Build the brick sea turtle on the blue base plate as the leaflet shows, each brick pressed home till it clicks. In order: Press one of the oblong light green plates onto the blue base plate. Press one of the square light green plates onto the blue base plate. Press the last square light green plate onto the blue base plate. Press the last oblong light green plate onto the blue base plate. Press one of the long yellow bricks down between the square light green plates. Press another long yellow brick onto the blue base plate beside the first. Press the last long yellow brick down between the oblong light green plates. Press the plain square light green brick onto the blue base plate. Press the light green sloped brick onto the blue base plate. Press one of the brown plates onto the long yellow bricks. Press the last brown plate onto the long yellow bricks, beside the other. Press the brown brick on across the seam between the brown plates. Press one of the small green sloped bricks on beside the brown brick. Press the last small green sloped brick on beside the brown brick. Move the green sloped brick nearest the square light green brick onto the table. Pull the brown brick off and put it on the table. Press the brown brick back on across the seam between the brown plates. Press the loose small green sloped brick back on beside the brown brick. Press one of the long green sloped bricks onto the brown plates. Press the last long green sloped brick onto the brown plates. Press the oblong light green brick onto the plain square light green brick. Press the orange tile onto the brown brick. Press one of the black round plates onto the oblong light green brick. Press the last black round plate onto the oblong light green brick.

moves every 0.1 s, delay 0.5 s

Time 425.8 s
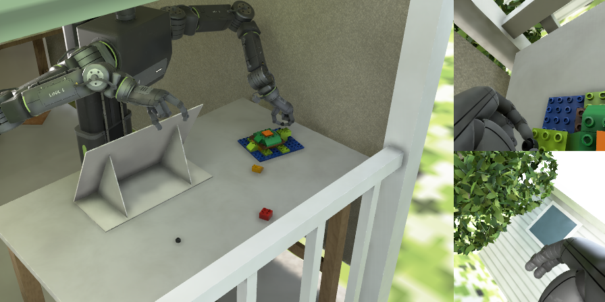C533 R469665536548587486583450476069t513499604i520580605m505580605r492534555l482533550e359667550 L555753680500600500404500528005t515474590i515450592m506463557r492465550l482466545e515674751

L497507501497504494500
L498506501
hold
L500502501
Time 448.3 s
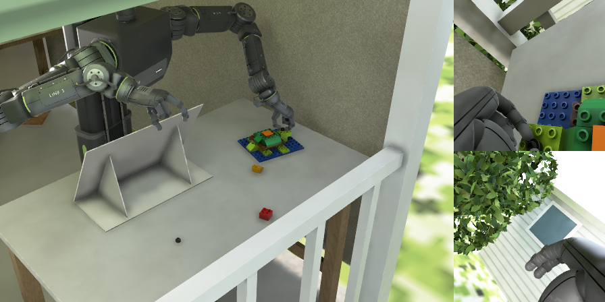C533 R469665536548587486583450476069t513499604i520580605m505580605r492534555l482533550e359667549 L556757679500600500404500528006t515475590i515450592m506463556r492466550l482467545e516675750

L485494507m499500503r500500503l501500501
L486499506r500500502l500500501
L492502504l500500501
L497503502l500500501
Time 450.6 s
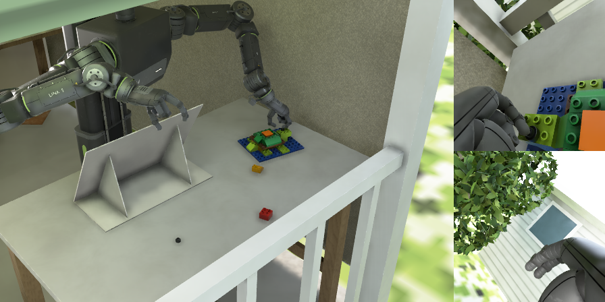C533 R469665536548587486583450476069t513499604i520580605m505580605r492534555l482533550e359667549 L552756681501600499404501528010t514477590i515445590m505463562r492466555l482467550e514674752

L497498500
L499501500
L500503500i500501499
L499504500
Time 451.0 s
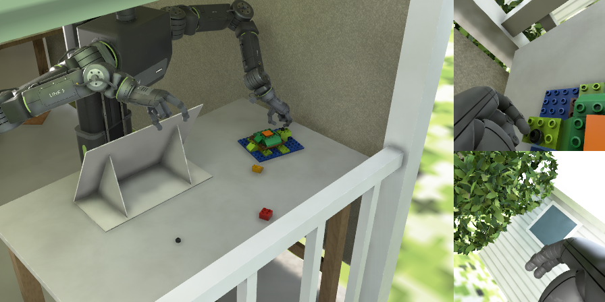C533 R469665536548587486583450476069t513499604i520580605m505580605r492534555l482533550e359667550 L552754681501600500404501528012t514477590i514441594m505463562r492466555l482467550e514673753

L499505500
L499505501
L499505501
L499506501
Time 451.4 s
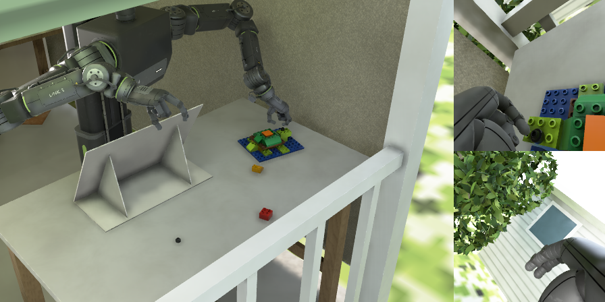C533 R469665536548587486583450476069t513499604i520580605m505580605r492534555l482533550e359667549 L551754681500600500404500528011t514477590i514443592m505463562r492466555l482467550e514673753

L499506501
L499507501
hold
hold
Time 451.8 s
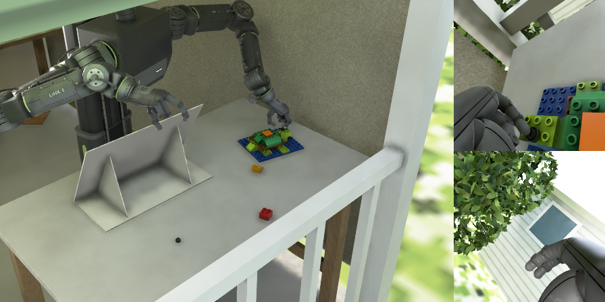C533 R469665536548587486583450476069t513499604i520580605m505580605r492534555l482533550e359667550 L551756681500600500404500528011t514477590i514443592m505463562r492466555l482467550e514674752

Li499499503
Li499499504
hold
L498504501t500502500i499496504
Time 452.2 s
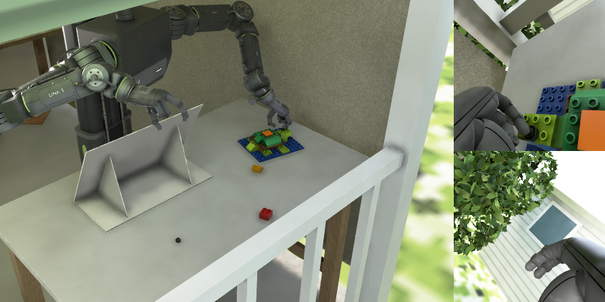C533 R469665536548587486583450476069t513499604i520580605m505580605r492534555l482533550e359667550 L551756681501600499404501528011t514477590i515444589m505463562r492466555l482467550e514674752

L499500501i499496504
L499495500i499495504
L500491500i499495504
L502489500i499495503
L507492498i500500499
L512496496i500502498
L511503495e508500489
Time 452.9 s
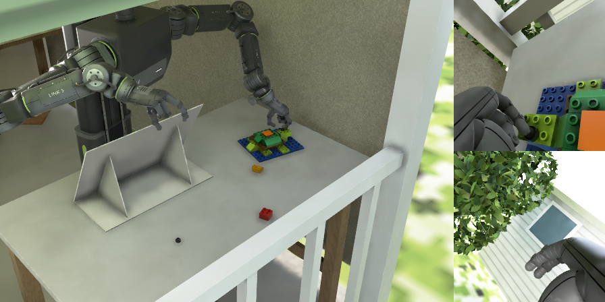C533 R469665535548587486583450476069t513499604i520580605m505580605r492534555l482533550e359667549 L551756681501600499404501528012t514479590i515444591m505463562r492466555l482467550e514674752

L506508497
L501511499i500501499
L499510501
L499507501
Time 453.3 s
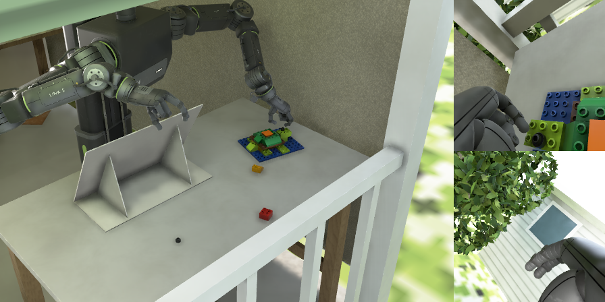C533 R469665536548587486583450476069t513499604i520580605m505580605r492534555l482533550e359667550 L554753680500600499404500528015t514479590i514440593m505463562r492466555l482467550e514673752

L499503501
hold
hold
Lt501496500i501505500
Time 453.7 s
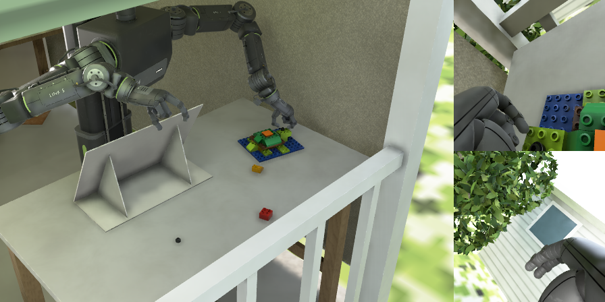C533 R469665535548587486583450476069t513499604i520580605m505580605r492534555l482533550e359667549 L555756679500600500404500528014t514479590i514441592m505463562r492466555l482467550e516673750

hold
Lt500496500
Li500505500
Lt500498500i500505500
Li500505500
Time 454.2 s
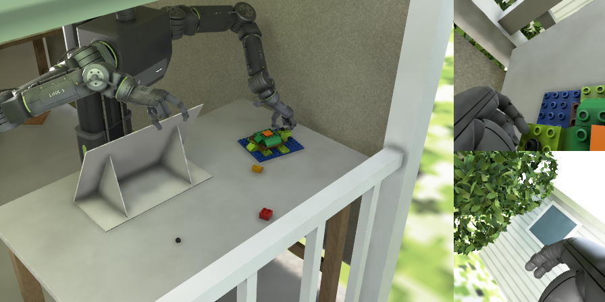C533 R469665536548587486583450476069t513499604i520580605m505580605r492534555l482533550e359667550 L555757679500600500404500528014t514479590i514442591m505463562r492466555l482467550e516674749

Lt500498500i501505500
Lt500497500i500501500
Lt500500499i500502499
Lt500497498i500504497m500500498r500500498l501500498
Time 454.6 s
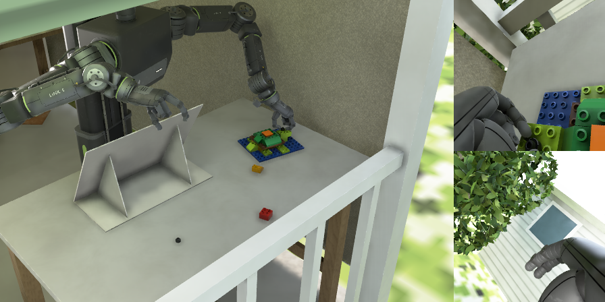C533 R469665536548587486583450476069t513499604i520580605m505580605r492534555l482533550e359667550 L555757679500600500404500528006t514474590i515448592m505463562r492466555l482467550e516674749

Li501505497m500500497
Lt501496498i501505498r500500497
L499501501m500500497l500500498
Lr500500498
Lm500500497r500500498l500500498
L499502500
hold
Lm500500498r500499498l500499499
hold
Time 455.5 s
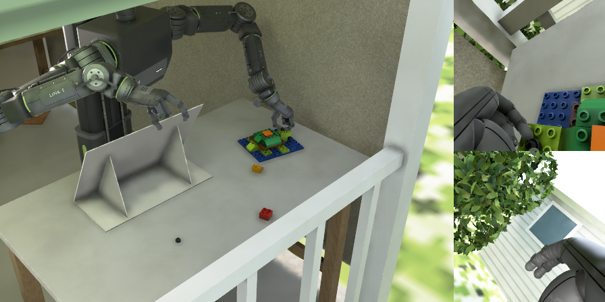C533 R469665536548587486583450476069t513499604i520580605m505580605r492534555l482533550e359667550 L555757679500600499404500528004t515474590i515450592m505463558r492466551l482467546e516674749

hold
L499500501t500498499i500503499
L500499501t501500500i500501500m500500501r500501501l500501501
Lt500501500i500499500
L500498501t500502500i500498500
L499497500t500503500i500497500
L499495500t499504500i499494500m500500502r500500501l500500501
L499491500t499501500m500500504r500500502
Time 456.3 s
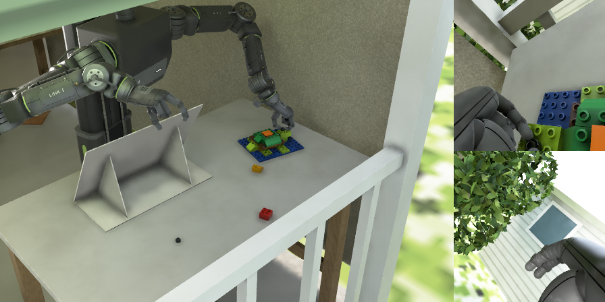C533 R469665535548587486583450476069t513499604i520580605m505580605r492534555l482533550e359667550 L555757679500600500404500528004t515474590i515450592m505463555r492466549l482466545e516674749

L498488501m500500505l501501502
L491489504t500499500m500500504r500500502l501501502
L485493507m500500503l500500501
L486498506r500500502l500500501
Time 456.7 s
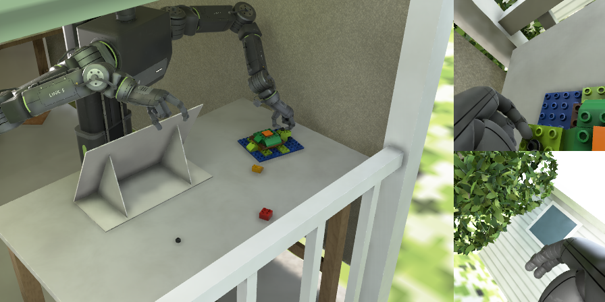C533 R469665536548587486583450476069t513499604i520580605m505580605r492534555l482533550e359667550 L555757679500600500404500528009t515477590i515447592m505463556r492467550l482467546e516674750

L492502504l500500501
L497504501m500500501r500500502
L499504500l500500501
L500504500
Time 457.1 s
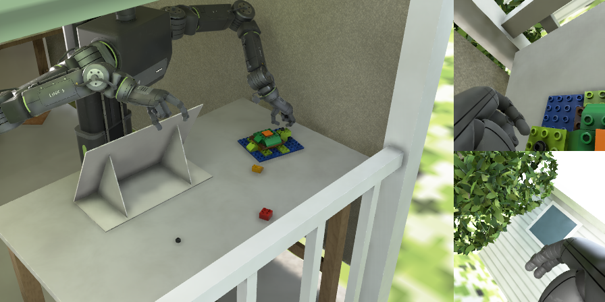C533 R469665536548587486583450476069t513499604i520580605m505580605r492534555l482533550e359667550 L553753680500600500404500528011t514477590i514444592m505463561r492467553l482468548e514673752

L500505501
L499505501l500499501
L499505501
L499504501
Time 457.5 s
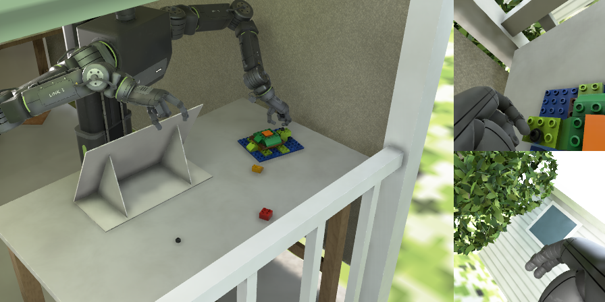C533 R469665536548587486583450476069t513499604i520580605m505580605r492534555l482533550e359667549 L551754681500600500404500528011t514477590i514444592m505464562r492467555l482468549e514673753

L499505501
L499506501
L499507501
hold
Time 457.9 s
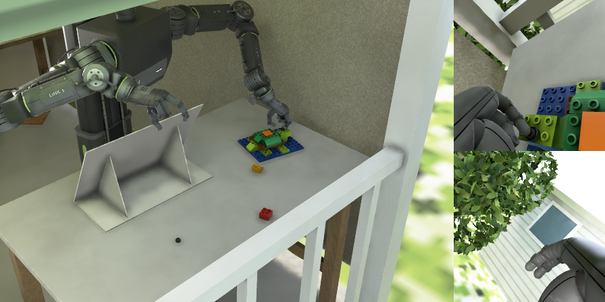C533 R469665536548587486583450476069t513499604i520580605m505580605r492534555l482533550e359667550 L551756681500600499404500528011t514477590i514444591m505464562r492467555l482467550e514674752

L498506501i499499503
Li499499504
hold
Li499498505
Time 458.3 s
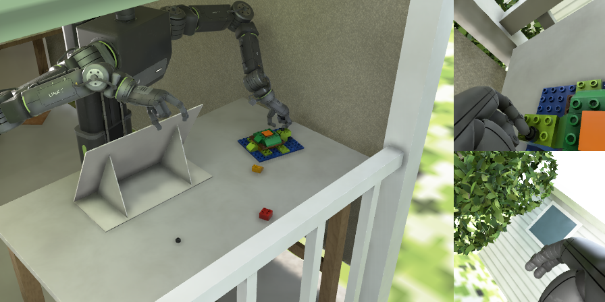C533 R469665536548587486583450476069t513499604i520580605m505580605r492534555l482533550e359667550 L551756681501600499404501528010t514477590i515444589m505464562r492467555l482467550e514674752

hold
Li499497505
L499507501i499497505
Li499497506
L500508502i499496506
L500509502
hold
L498509503i498493506
L497509503i498493507
L497509502i498492507
L498509501i498492507
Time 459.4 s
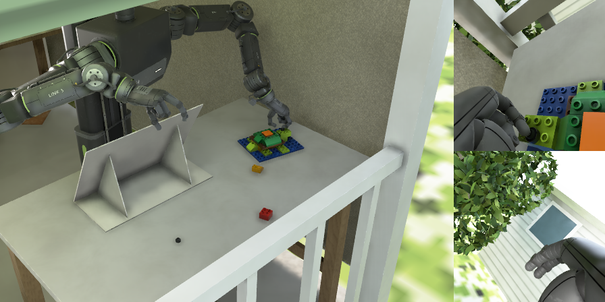C533 R469665535548587486583450476069t513499604i520580605m505580605r492534555l482533550e359667549 L552756681501600499404502528010t514477590i515446590m505464562r492467555l482467550e514674752

hold
L500510500i498492507
L500510501i498491507
L499510502
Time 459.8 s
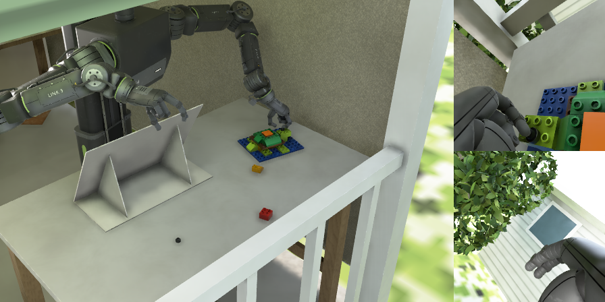C533 R469665535548587486583450476069t513499604i520580605m505580605r492534555l482533550e359667549 L552756681501600499404502528010t514477590i515445590m505464562r492467555l482467550e514674752

hold
Li497489507
hold
hold
L500504501t500502500i497486506
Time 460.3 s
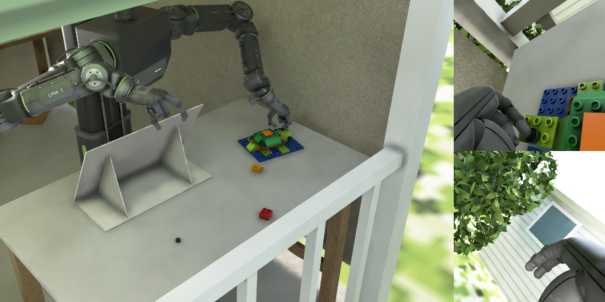C533 R469665536548587486583450476069t513499604i520580605m505580605r492534555l482533550e359667549 L552756681502600499404502528010t514477590i515446591m505464562r492467555l482467550e514674752

L500499500
L501496500i497485506
L502495500
L504493499i500500499
L505491498i502509496
L506495498i502510495e504497495
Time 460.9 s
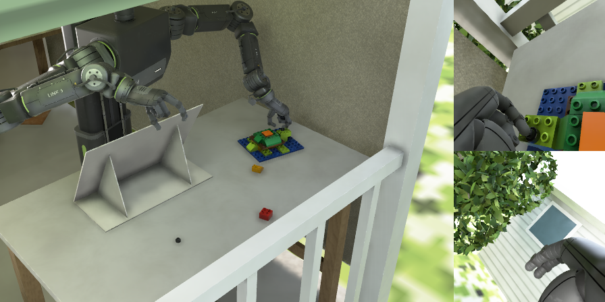C533 R469665535548587486583450476069t513499604i520580605m505580605r492534555l482533550e359667549 L551756681501600499404501528011t514478590i514444591m505464562r492467555l482467550e514674752

L507501497e506497493
L506507498
L503510499
L500510500i500501500
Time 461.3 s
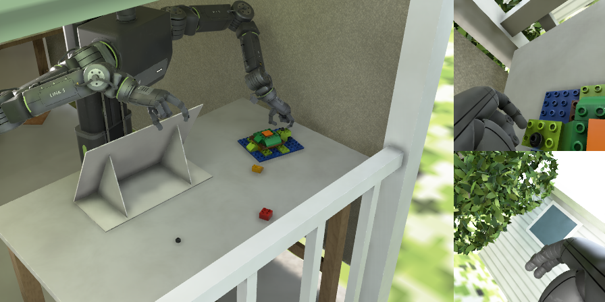C533 R469665536548587486583450476069t513499604i520580605m505580605r492534555l482533550e359667549 L553754680500600499404500528017t514480590i513435595m505464562r492467555l482467550e514673752

L499508501
L499505501
hold
hold
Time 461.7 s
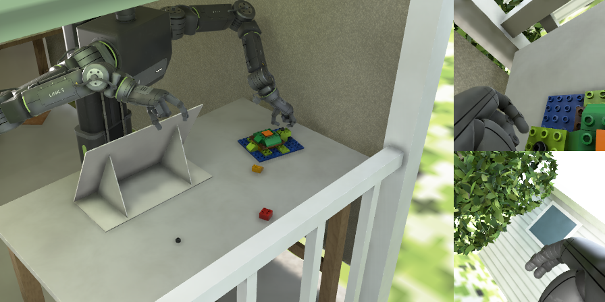C533 R469665535548587486583450476069t513499604i520580605m505580605r492534555l482533550e359667549 L555755679500600500404500528014t514479590i514441592m505464562r492467555l482467550e516673750

Lt500498500i500503500
Lt501496500i501505500
hold
Lt500497500i500505500
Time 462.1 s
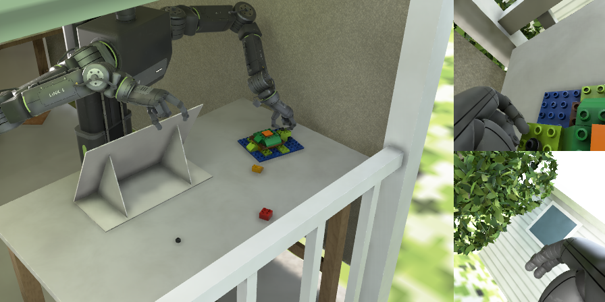C533 R469665536548587486583450476069t513499604i520580605m505580605r492534555l482533550e359667550 L555757679500600500404500528013t514479590i514442591m505464562r492467555l482467550e516674749

Lt500498500i500505500
Lt500498500i500505500
Lt500498500i501505500
Lt500502500i500501500
Lt500499499i500502498m500500499l500500499
Lt500497498i500504497m500500497r500500498l501500498
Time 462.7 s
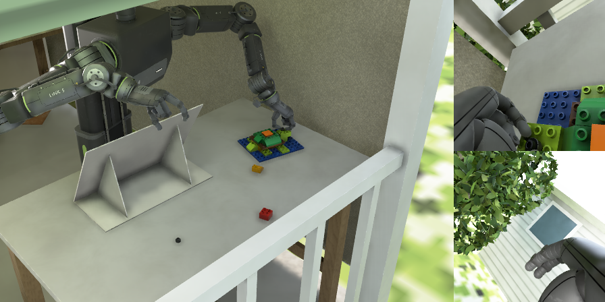C533 R469665536548587486583450476069t513499604i520580605m505580605r492534555l482533550e359667549 L555757679500600500404500528007t515475590i515448591m505464562r492467555l482467550e516674749

hold
Li501504499m500500497r500500497l501500498
Lt500498499i500503499m500500497l500500498
Lr500500498l500500498
Lr499499499
Ll500499499
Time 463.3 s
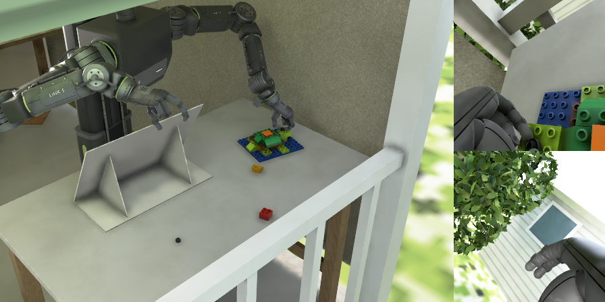C533 R469665536548587486583450476069t513499604i520580605m505580605r492534555l482533550e359667550 L555757679500600500404500528004t514474590i515450591m505464560r492467554l482467549e516674749

hold
hold
L499499500
L499498500
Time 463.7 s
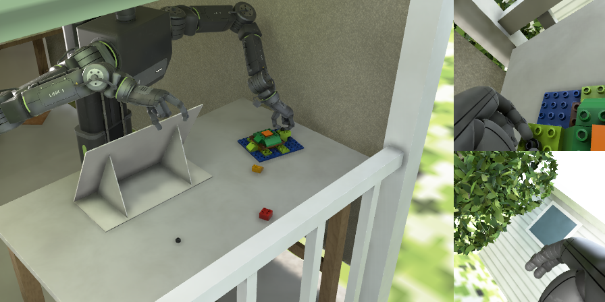C533 R469665536548587486583450476069t513499604i520580605m505580605r492534555l482533550e359667550 L555757679500600500404500528004t514474590i515450592m505464557r491466551l482466546e516674749

hold
L500497501
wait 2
Lt500498500
Li500502500
Lt500496501i500503501m500500506r500500505l500501504
Lt500496501i500503501
Lt500499500i500499500
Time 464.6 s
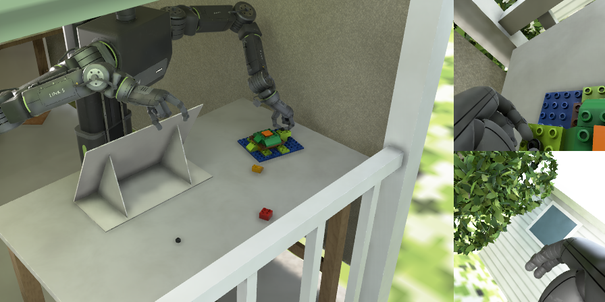C533 R469665536548587486583450476069t513499604i520580605m505580605r492534555l482533550e359667550 L555757679500600499404500528002t515473589i515452591m505464557r491466551l482466546e516674750

Lt501497498i501502498m500499500r500500499
L500500501i501503498m500500498l501500498
Lt500499500i500502500m500500499r500500499l500500499
Lt499500501i499500501m500501501r500500501l500500501
Lt499501501i499498501l500500501
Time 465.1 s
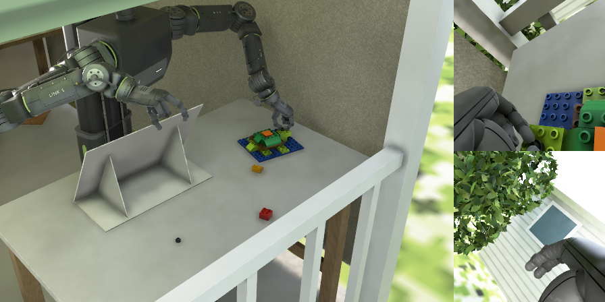C533 R469665536548587486583450476069t513499604i520580605m505580605r492534555l482533550e359667550 L555756679500600499404500528000t514471591i515454592m505464562r491466556l482467550e516674750

Lt500502500m500500501
Lt500503500i499497500
Lt500504500i499495500
L499499500t500508501i499490500
Lt500506501
Lt500503500
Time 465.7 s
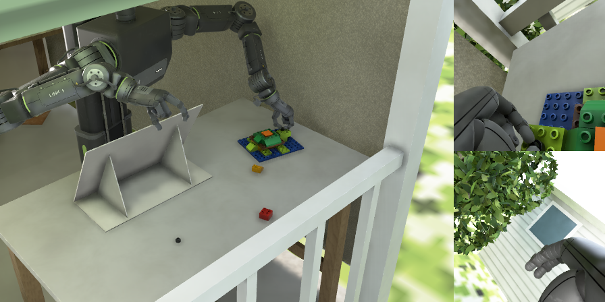C533 R469665536548587486583450476069t513499604i520580605m505580605r492534555l482533550e359667550 L555756680500600500404500528001t514472591i515452592m505464562r491466555l482467550e516674750

Li500498499
Lt500500499
hold
hold
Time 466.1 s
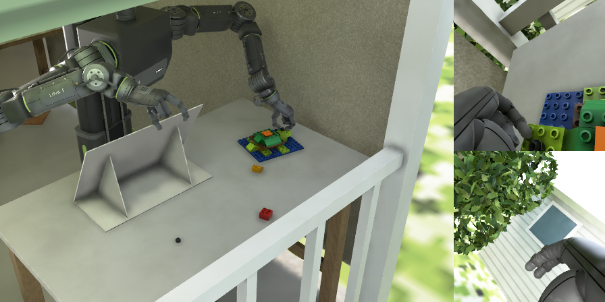C533 R469665536548587486583450476069t513499604i520580605m505580605r492534555l482533550e359667550 L555756679500600500404500528012t514479591i514444592m505464562r491466555l482467550e516674750

hold
L499500501500500499500
L498502500499500497500
L497503500499500495500
L498504500498500494500
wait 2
L499500501
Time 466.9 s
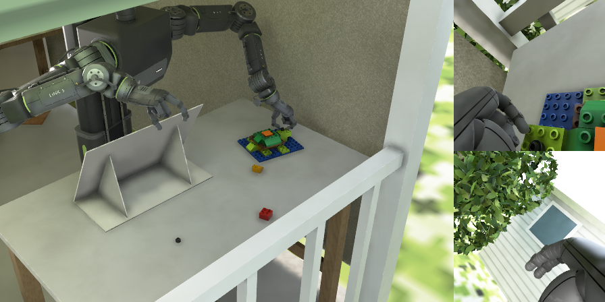C533 R469665536548587486583450476069t513499604i520580605m505580605r492534555l482533550e359667550 L555756679500600500404500528014t514480590i514442591m505464562r491466555l482467550e516674750

L499500501
Lt500496500i500503500
Lt500495500i500504500
Li500504500
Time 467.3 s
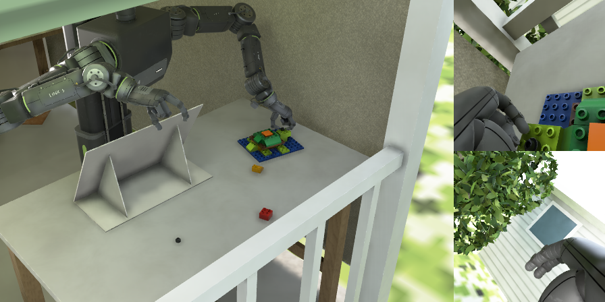C533 R469665536548587486583450476069t513499604i520580605m505580605r492534555l482533550e359667550 L555758679506600498404506528014t514480590i514442591m505464562r491466555l482467550e516675750

Li500504500
Li500504500
Lt500499500i500504500
Lt500498500i500505500m500499500
Lt500497500
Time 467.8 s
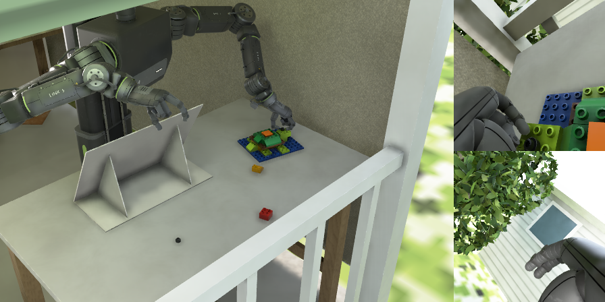C533 R469665536548587486583450476069t513499604i520580605m505580605r492534555l482533550e359667550 L555758679506600498404507528009t514476591i514445591m505464562r491466555l482467550e516675750

Lt500500499i500501499
Lt501497498i501503498m500500498r500500499l501500499
Lm500500497r500500497l501500498
hold
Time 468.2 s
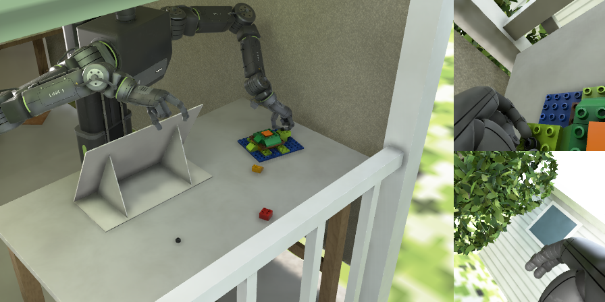C533 R469665536548587486583450476069t513499604i520580605m505580605r492534555l482533550e359667550 L555758679506600498404507528005t514474591i515449592m505464562r491466555l482467550e516675750

Lt501496499i501505498m500500497l500500498
Lt501495499i501506498r500500498l500500498
Lt501495498m500500497r500500498
Lt500494498r500500498l501499498
Lm500500497r500500498
Lr500500498l500499498
L499500500501500501500
L500500501502500504500i501506497m500499498r500499498l500500498
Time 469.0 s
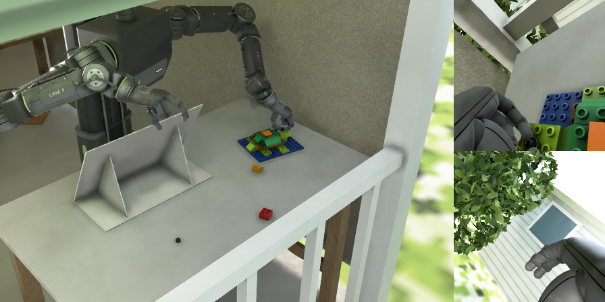C533 R469665536548587486583450476069t513499604i520580605m505580605r492534555l482533550e359667550 L555758679506600498404507528004t515474590i516450592m505463558r492466552l482467547e515675750

L500500500503500508500
L500500500503500511500t501495498l500499499
L500500500503500512500t501497498i500504498r500499499
L501499501503500511500t501498499i500503499m500500501r500499500l500500501
L500499501m500501502r500499502l500501502
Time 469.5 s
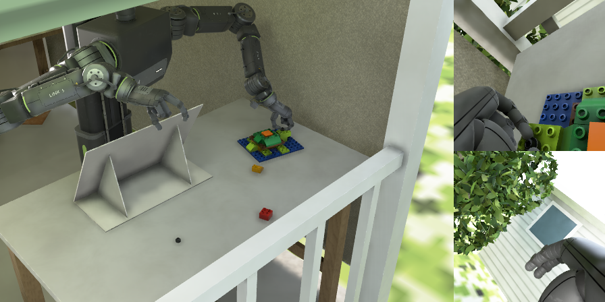C533 R469665536548587486583450476069t513499604i520580605m505580605r492534555l482533550e359667549 L555758679506600498404506528004t514473590i516450592m505463555r492466549l482466544e516675750

L499499501500500500500t501496498r500500502
L499499501498500492500t500496498m500500502
L498498501496500487500t500497498
L498498501496500487500t500496499m500500501r500500501
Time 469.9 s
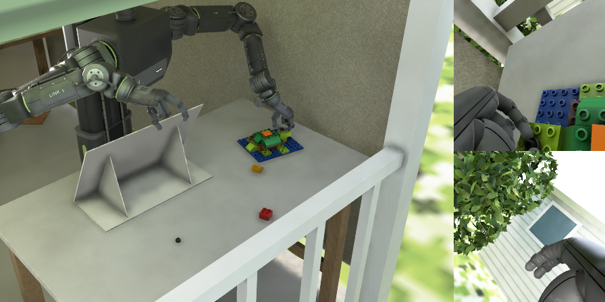C533 R469665536548587486583450476069t513499604i520580605m505580605r492534555l482533550e359667550 L555758679493600502404493528005t515474591i516450591m505462553r492465547l482465543e517673748

L499498501498500494500t500497499i500502499l501500501
L499498500500500501500m500500501
Lm500500501
hold
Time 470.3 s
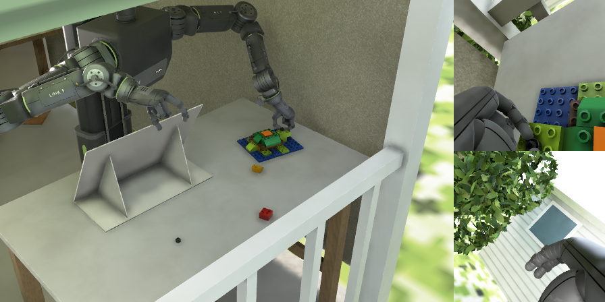C533 R469665536548587486583450476069t513499604i520580605m505580605r492534555l482533550e359667550 L555757679494600502404494528004t515474591i516450592m505463555r492465549l482466545e516674749

hold
hold
hold
L500500501
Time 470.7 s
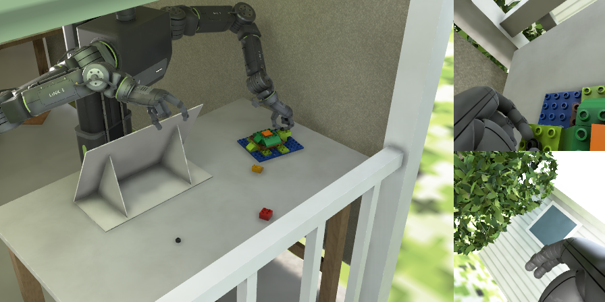C533 R469665536548587486583450476069t513499604i520580605m505580605r492534555l482533550e359667550 L555757679502600500404502528004t515474591i515450592m505463556r492465550l482466545e516675750

L500501500
L499501500500500499500
L499501500499500498500
L499502501499500497500
L499502501t501497499i500503499
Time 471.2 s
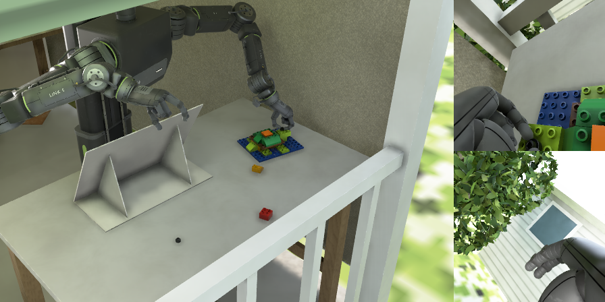C533 R469665536548587486583450476069t513499604i520580605m505580605r492534555l482533550e359667550 L555757679500600500404500528004t514474591i515450592m505463557r492465550l482466546e516674750

L499503501
Lt501496498i501504498m500500499r500500499l500500499
L499504501t501495498i501505498m500500498r500500498
L499504501l500500498
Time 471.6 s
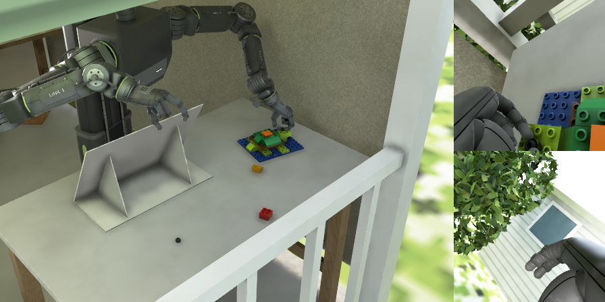C533 R469665536548587486583450476069t513499604i520580605m505580605r492534555l482533550e359667550 L555757679501600500404502528004t514474590i515450592m505463557r492465550l482466546e516675749

L499504501t501494498i501506497m500500498r499499498
L499505501i501506498m500500498l500499499
L499505501500500500500m500499498l500499499
Lr500500499
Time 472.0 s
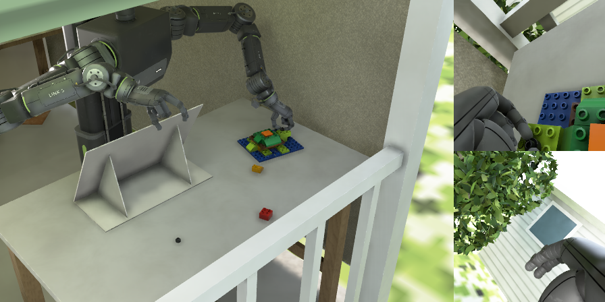C533 R469665536548587486583450476069t513499604i520580605m505580605r492534555l482533550e359667549 L555758679503600499404503528004t515474590i515450591m505463555r492465549l482466545e516675750

hold
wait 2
Rt500499500i500501500m500499500
Rt500497500i498503500m499488498
Rt500494500i495506500m499467484
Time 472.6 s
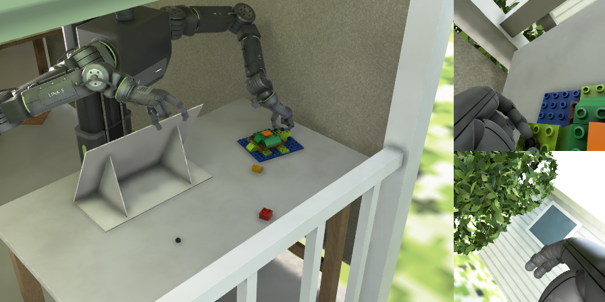C533 R469665535548587486583450476069t513499604i520580605m505580605r492534555l482533550e359667549 L555758679503600499404504528005t515474589i515450591m505462553r491464547l482465543e516675749

Rt500493499i494507499m499461469
Rt500494499i495506499m500472464
Ri497503499m501487476
Rm500496487
Rm501498494
Rm500500496
R500509502500499500500t500505501i500495501 L499502501500500500500t500497500i500503499
